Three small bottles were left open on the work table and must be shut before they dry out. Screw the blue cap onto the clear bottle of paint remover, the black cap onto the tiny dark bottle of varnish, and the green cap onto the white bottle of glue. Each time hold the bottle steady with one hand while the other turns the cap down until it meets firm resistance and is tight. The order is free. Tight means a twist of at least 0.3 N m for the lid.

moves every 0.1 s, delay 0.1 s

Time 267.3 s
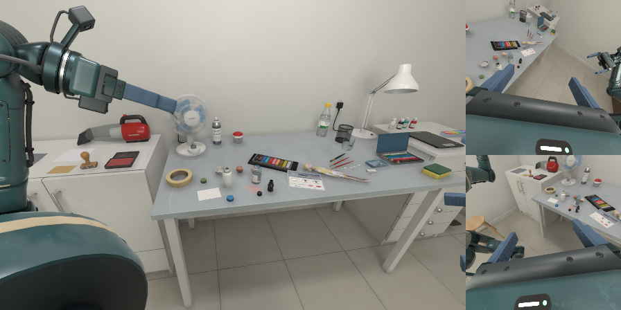C529 R576556302426538555555486583110e610588217 L468523344582543538549484414110e396570313

hold
R500503500 L500503500
R500510500e500509500 L500510500e500510500
R500518500e500518500 L500518500e500518500
R500523500e500522500 L500523500e500523500
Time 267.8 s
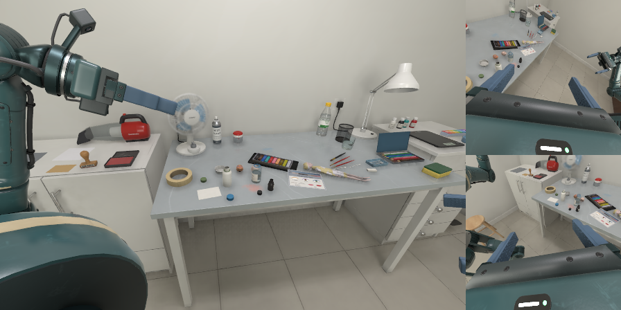C529 R576557302426538555555487583110e610588217 L468524344582543538549484414110e396571313

R500524500e499523499 L500524500e501524499
R500524500e499522499 L500523500e501524499
R500518500e500519501 L500518500e500518500
R500509500e502513503 L500510500e498509502
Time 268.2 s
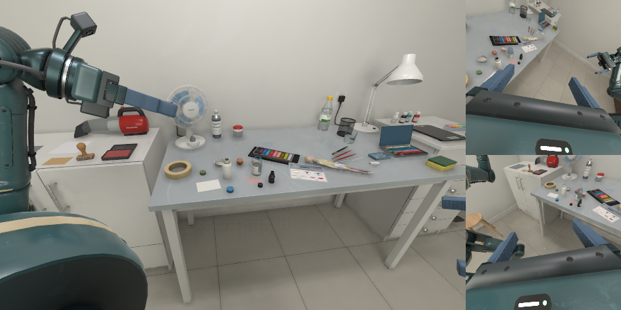C529 R576558302426538555555487583110e610589217 L468525344582543538549484414110e396571312

hold
hold
hold
hold
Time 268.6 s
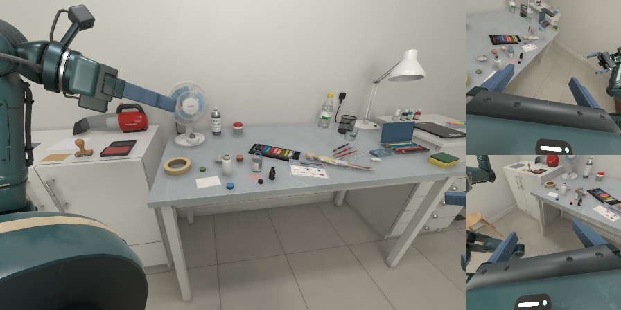C529 R576556302426538555555486583110e610588218 L468523344582542538549484414110e396570313

R499503503500501500494 L501503502500500500494
R492510518499504501500 L508512511502499498500
R483519534499506501490 L517523522503498497490
R478524543499508501500 L522532530504498496500
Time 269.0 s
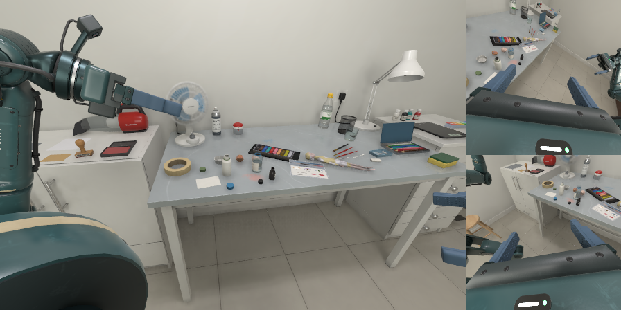C529 R572560309428538559559488580098e608589221 L472529349582540540549484415095e397574311

R477525545499510502494 L524535532505498495491
R477526546499510502500 L525536534505498494500
R477527547499510502493 L526536535505497495491
R477527547499510502500e475511525 L527537534505496497500
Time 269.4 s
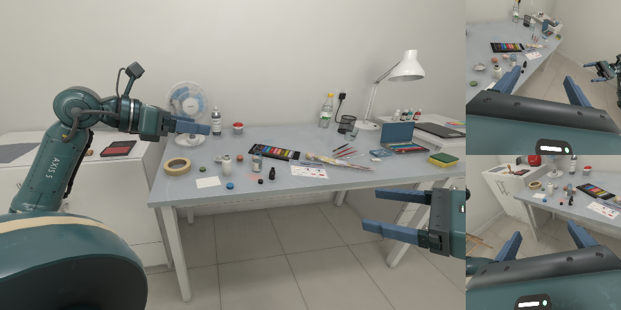C529 R562571329436537568570491571085e600594230 L483544363584530546551486415078e400585307

R477527547499510502494 L528536533504496499491
R477527547499510502500 L530536533502496501500
R477526546499510502493 L532534532501495504491
R477526546500510502500 L534533531499494507500
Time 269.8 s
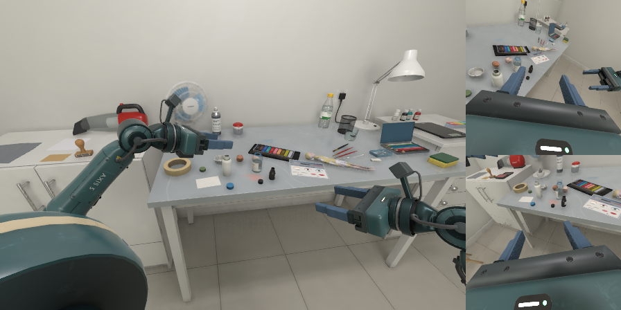C529 R552583350445536575579495561072e589597241 L496560377580530552556491418061e402584310

R478525545500510501494 L534532529497494509492
R479524541499509501500 L532530526495494510500e528494533
R480522539499508502500 L531527524494494512500e542509531
R482522538500508502495 L532525522493494513492e551511530
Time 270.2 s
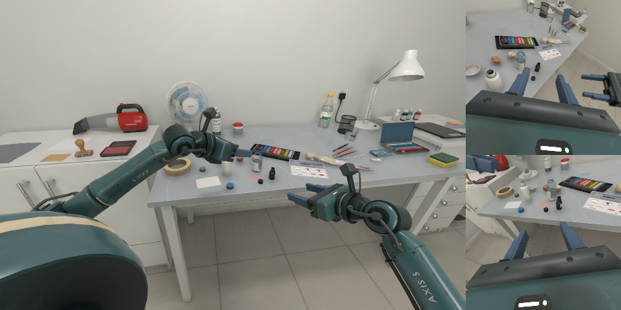C529 R543593368454535582587497550066e576596252 L510574389570546555564495424053e414581324

R481522538500509502500 L534525522492493514500
R482521536500508502497 L535526521491493514494
R486516529500506501500 L532524519491494512500
R491511519500504500500 L528523518492495510500
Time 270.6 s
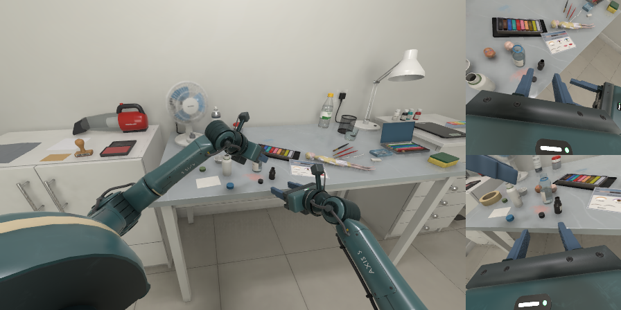C529 R535601384462534586592500540058e564591262 L525585398554565554572499430038e437583334

R496505508500502500500 L522521517495497507500
L515517513497498503500
L507508507499499501500
hold
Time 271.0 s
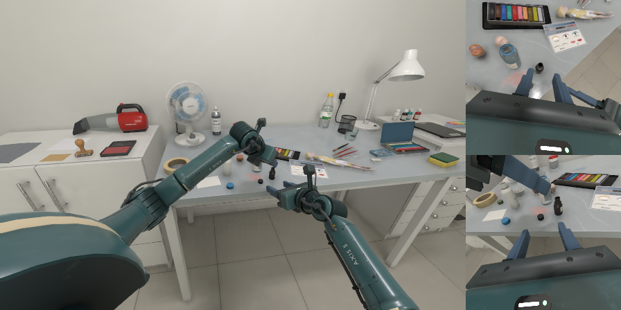C529 R534602386464534587592500539058e562589263 L532592403548571552574500432038e448582337

hold
hold
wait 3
L504511510
L509521519500500500495
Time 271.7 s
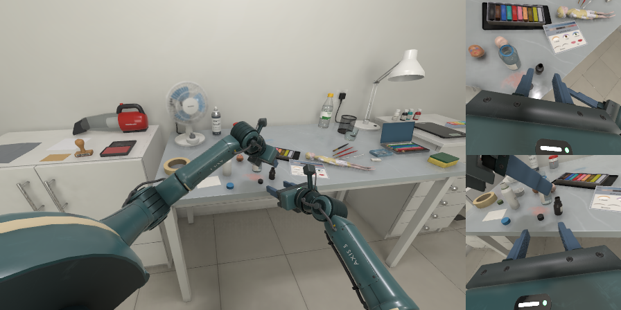C529 R535602386464534587592500539058e562589263 L532592404548571552574500432038e449582337

L512522519
R500500500 L510517514
L507512508
L505507504500500500466
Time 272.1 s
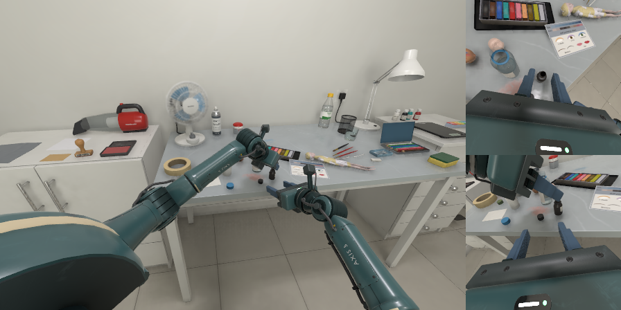C529 R535602386464534587592500539058e562589263 L536601411547571552574500433033e455583337

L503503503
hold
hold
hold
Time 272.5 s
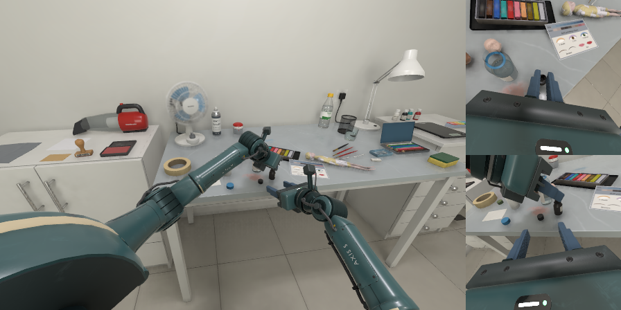C529 R535602386464534587592500539058e562589263 L537602412547571552574500432013e456583337

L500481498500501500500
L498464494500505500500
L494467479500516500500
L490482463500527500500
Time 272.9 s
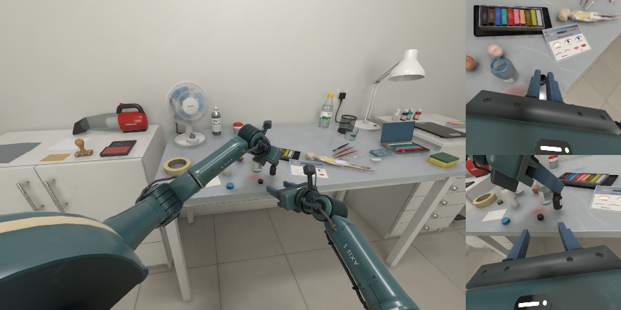C529 R535602386464534587592500539058e562589263 L537592410551571549569501428013e452579339

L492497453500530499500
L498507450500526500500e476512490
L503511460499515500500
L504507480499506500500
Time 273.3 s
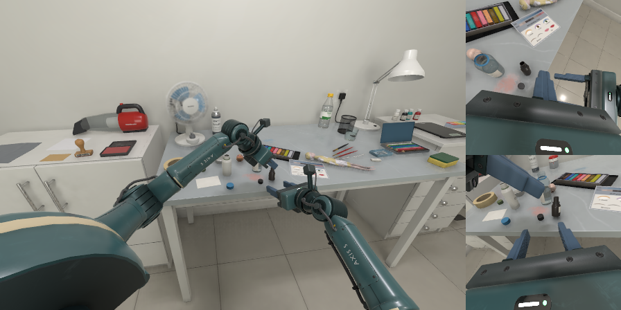C529 R535602386464534587592500539058e562589263 L535592390565571527537501407000e442583335

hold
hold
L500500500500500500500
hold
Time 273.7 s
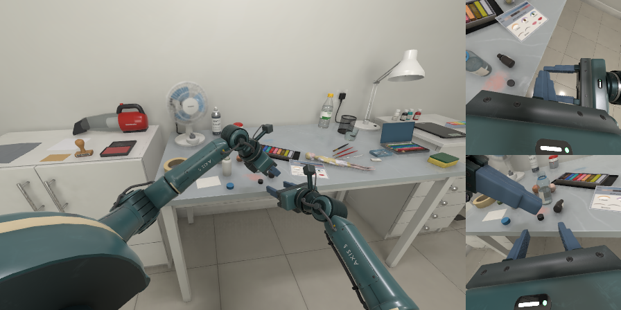C529 R535603386464534587592500539058e562589263 L535593387566571525535500406000e442583335

hold
L500503511498488503511
L501506521496475507521
L502507524495470508500
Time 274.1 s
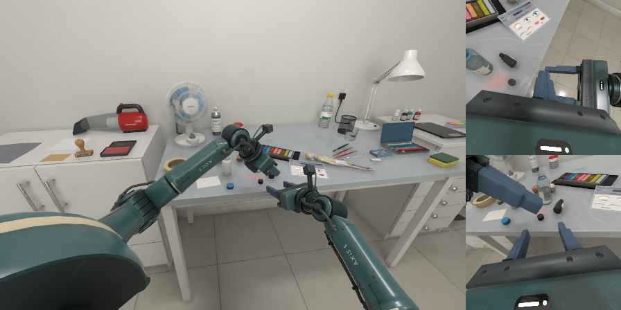C529 R535602386464534587592500539058e562589263 L535594390560573531546500411005e446582336

L501507525494469508522
L500507525493469507500
L500507525492467506516
L501509524491465506500e543479505
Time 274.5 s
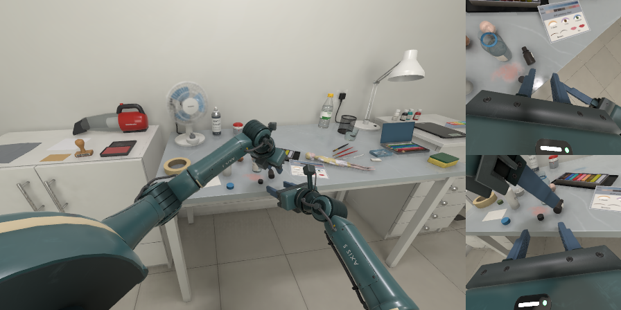C529 R535603386464534587592500539058e562589263 L536597402533583545582500442036e461578339

L503512524490466505508e542467506
L503515523492471503500e537465504
L501517520495480501500e531475499
L500512512497490500500
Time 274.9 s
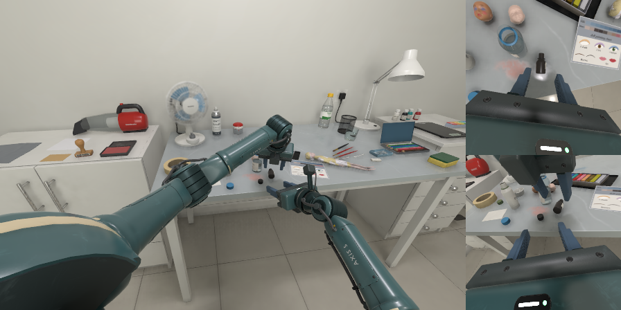C529 R535602386464534587592500539058e562589263 L536603412506590543599501485048e478565340

L500505503499497500500
hold
hold
hold
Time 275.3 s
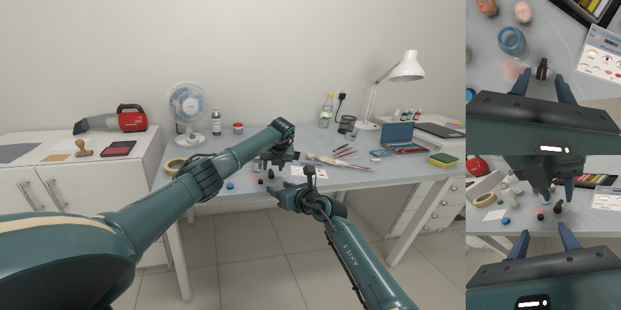C529 R535603386464534587592500539058e562589263 L536605414504591542600501490048e480564340

hold
hold
L500509505500499500500
L500517509500498500496
L501517509
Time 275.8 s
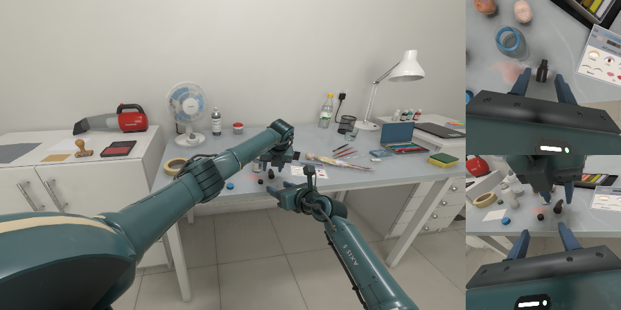C529 R535603386464534587592500539058e562589263 L536609416503591542600500492047e482564339

L501513506500499500495
L500509504
L500505503500500500460
L500503502500500500460
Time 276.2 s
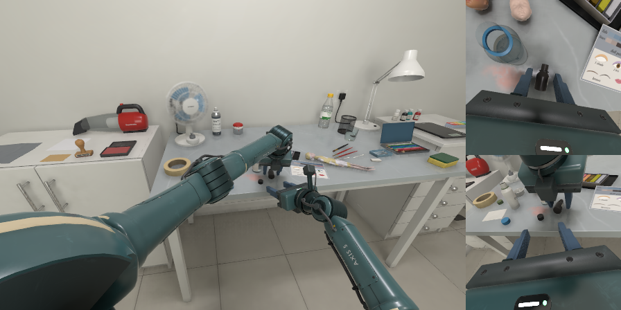C529 R535603386464534587592500539058e562589263 L536613418503591542600500493034e486563338

L501502500500500500466
hold
hold
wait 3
L501486497501501500500
